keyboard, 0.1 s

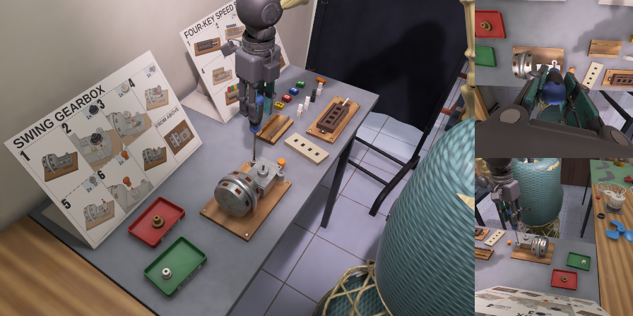R 42 515 659, 1 100 0, 75 0 66, 31. Camera 761, 0 72 70, 100 0 0

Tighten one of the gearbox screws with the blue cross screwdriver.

> d1 r9 s1 q6 x31
